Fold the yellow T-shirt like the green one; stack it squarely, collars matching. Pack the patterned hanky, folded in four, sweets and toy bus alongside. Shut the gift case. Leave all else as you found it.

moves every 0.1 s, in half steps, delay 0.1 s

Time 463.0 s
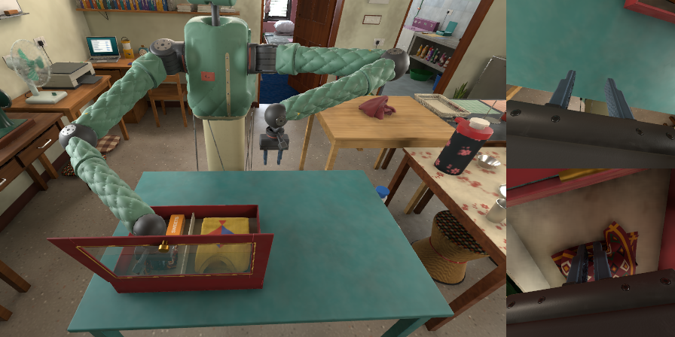C539 R427701357491600500401491495015e342624444 L528653446500600500400500495045e639562495

R492498501500500500505
R492496501
R492498502499500498505
R492498502
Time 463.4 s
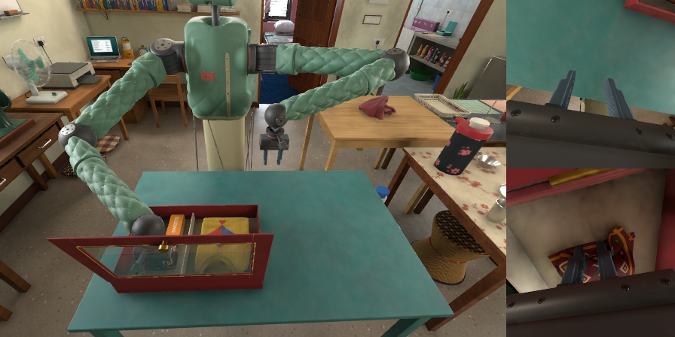C539 R426701356490600500401490495025e342623444 L528653446500600500400500495045e639562495

R492498502499500498505
R492496502
R492496501500500500505
R492496501
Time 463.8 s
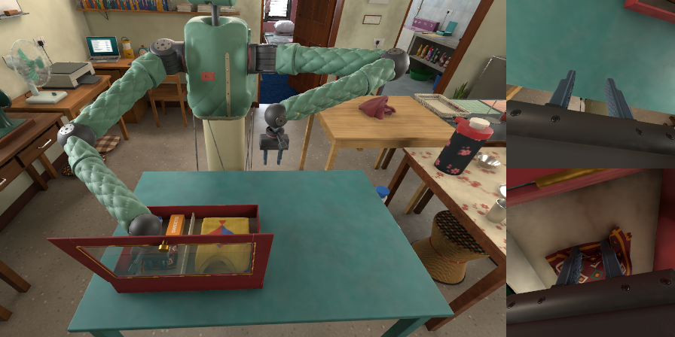C539 R425701356491600499400491495035e340623445 L528653446500600500400500495045e639562495

R492498502500500500505
R492498502
R492496502499500498504
R492496501
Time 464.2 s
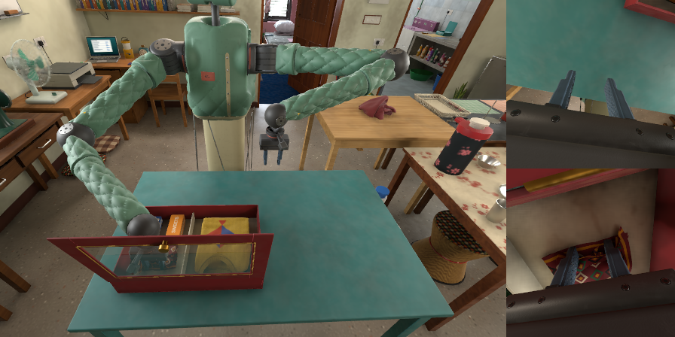C539 R424701356491600500400491495044e340623445 L528653446500600500400500495045e639562495

hold
R496498501
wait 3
R499494503497500499500
R498492501493500498500
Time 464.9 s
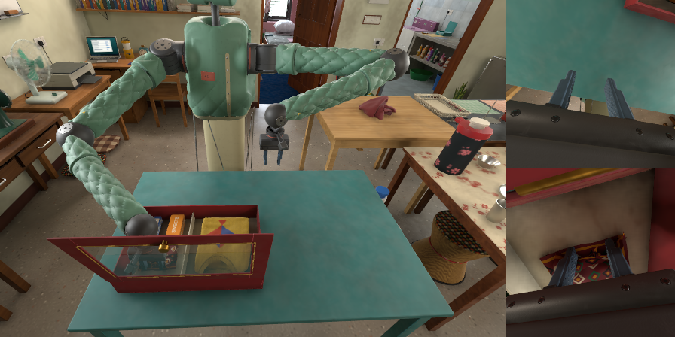C539 R423701356492600499400492495044e339623446 L528653446500600500400500495045e639562495

R497492499491500497500
R499492498491500497500
R498492494491500497500
R499494492491500497500
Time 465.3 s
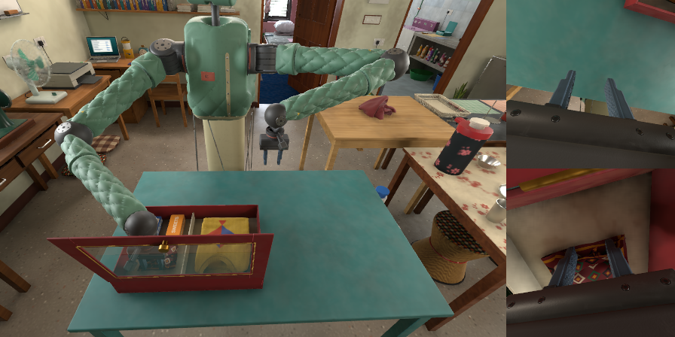C539 R423700355494600493400494495044e336623447 L528652446500600500400500495045e639562495

R500494487490500495500
R500494487489498497500
R501492489489498497500
R501490491489500497500
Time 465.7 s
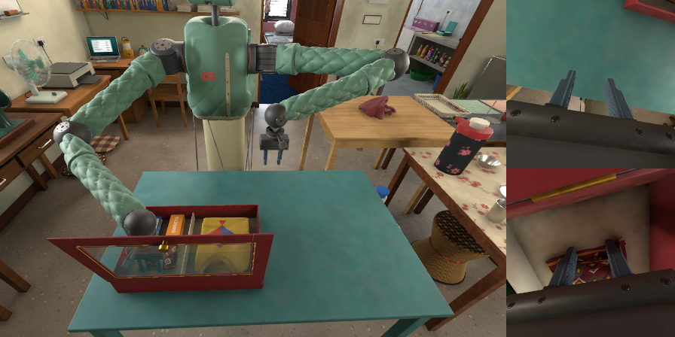C539 R423699353496599487400496495044e335623448 L528653446500600500400500495045e639562495

R500480494492500496500
R500466500496500495500
R498456501496500495500
R499456504
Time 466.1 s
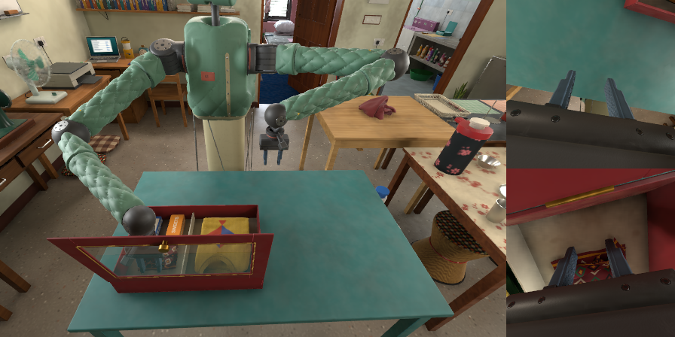C539 R424696351499598481400498495044e333622449 L528653446500600500400500495045e639562495

R501450515501500497500
R502442525506500498500
R499436530506500500500
R500440532506500500500
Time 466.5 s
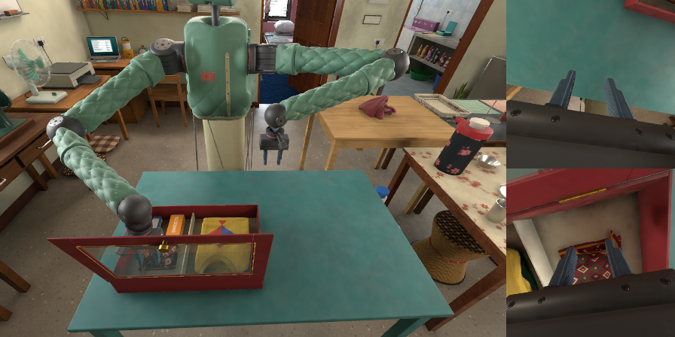C539 R424684355501598483400500495044e329617449 L528653446500600500400500495045e639562495

R499462521
hold
hold
hold
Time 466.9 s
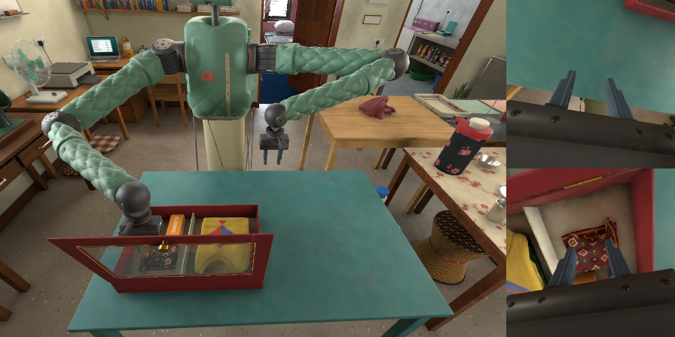C539 R424678358501599485400500495044e328615450 L528652446500600500400500495045e639562495

hold
R508466506502500499500
R514434510504500499500
R518416511
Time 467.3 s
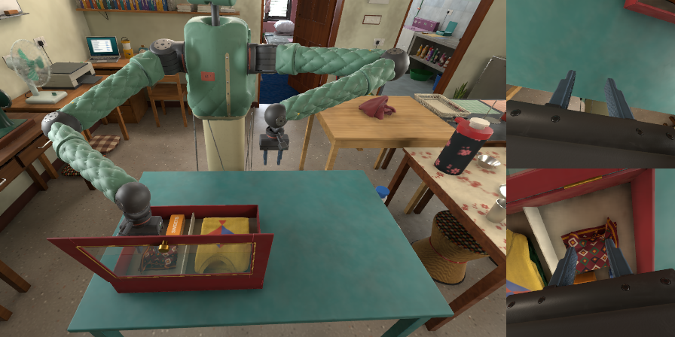C539 R424676358501599485400500495044e328614449 L527653446500600500400500495045e639562495

R518420511504500501500
R518418511504498501500
R518422511504498501500
R516420511504500499500
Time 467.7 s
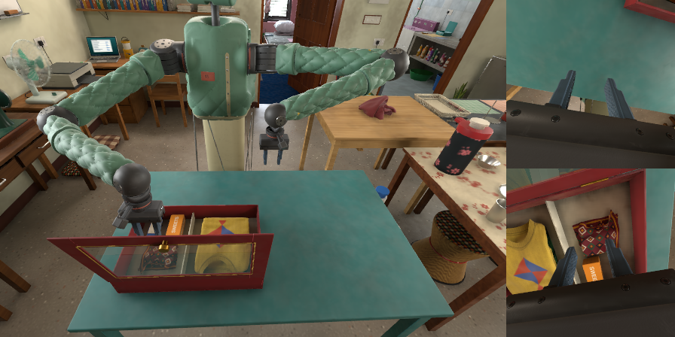C539 R429657360501599488400500494044e329606446 L528653446500600500400500495045e639562495

R518418509504500499500
R520420504504500501500
R523426499504500501500
R525426494506500500500
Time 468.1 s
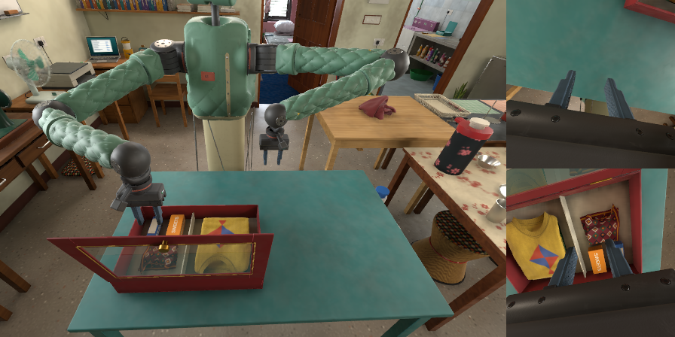C539 R433641361500600491400500494044e333599442 L527652446500600500400500495045e639562495

R525428492506500500500
R525426492506500500500
R523426494506500500500
R523426494504500501500
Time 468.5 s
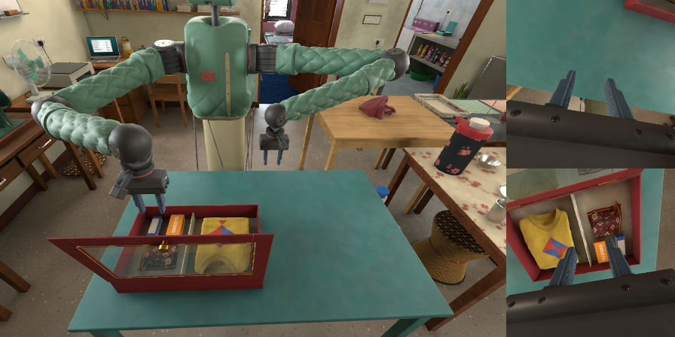C539 R439626359500600496400500495044e340592437 L528653446500600500400500495045e639562495

R526424496504500501500
R523426494504500501500e544450475
R525426492506500500500e541434478
R524438484506500500500e548426478
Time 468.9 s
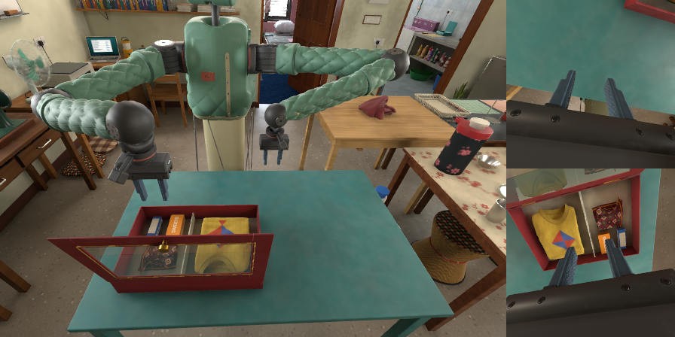C539 R445611358500600499400500494044e347580433 L528652446500600500400500495045e639562495

R527448474506500500500e556438478
R527452468506500500500e567456474
R527454468506500500500e567456478
R527456468506500500500e571450479
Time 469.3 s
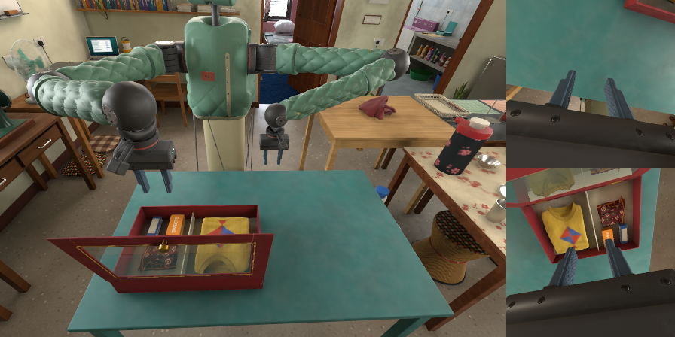C539 R450602353499600504400500495044e354571431 L528652446500600500400500495045e639562495

R525454467506500498500e575460478
R519468456506500500500e583480477
R512486446506500500497e591494475
R510496442506500500500
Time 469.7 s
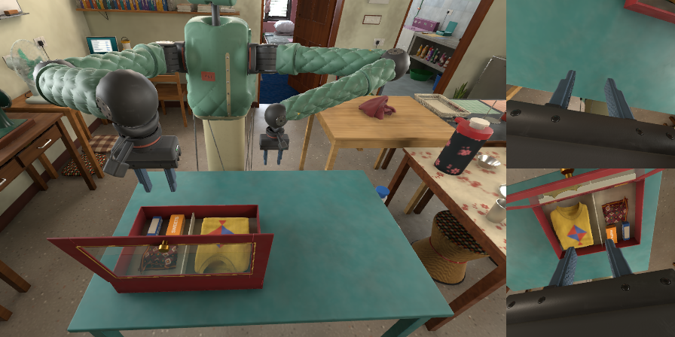C539 R456594344500600509400500495044e366562427 L528652446500600500400500495045e639562494

R511498437506500500500
R510498440506500500500
R509500444506500500500
R506514454
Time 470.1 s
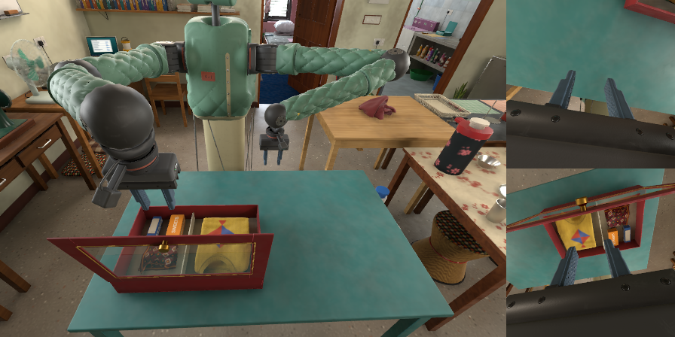C539 R459594330500599516400500495041e388560424 L528653446500600500400500495045e639562494

R501534464503500501497
R496546468
R497544472502500499500
R497526484
